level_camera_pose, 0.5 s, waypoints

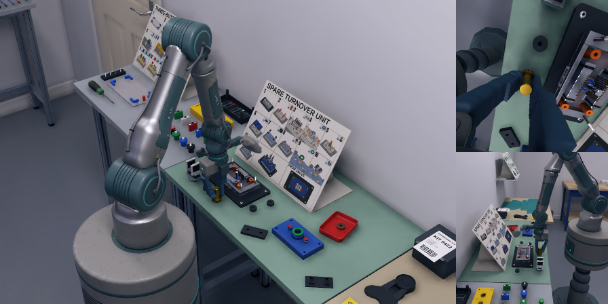R -61 1326 1623, 0 100 -1, 82 1 58, 19. Base. Camera 2218, -1 58 81, 100 2 0
R485831656500600499582501558019 B500500500

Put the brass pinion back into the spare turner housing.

R488823660500600499582500558000
